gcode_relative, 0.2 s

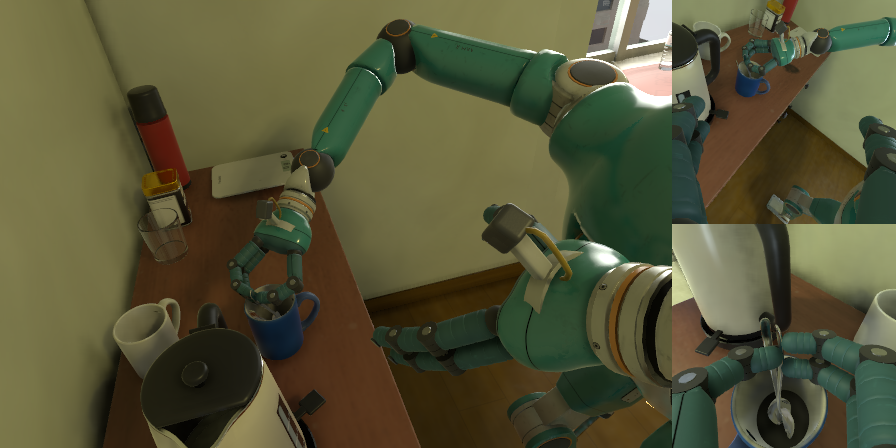R 593 -155 120, 57 70 -43, 78 -62 2, 0, tips 0 -10 129, 12 6 130, -12 5 131. L 402 71 311, 28 -83 -48, -82 -47 34, 126, tips 0 75 145, 12 -74 147, -12 -74 147. Camera 530 325 583, -12 -80 -59, -97 23 -11

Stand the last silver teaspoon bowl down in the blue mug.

T1 M100 (thumb) 0.0 -5.1 2.1
T1 M100 (index) 0.0 3.8 1.6
T1 M100 (middle) 0.0 3.6 0.9
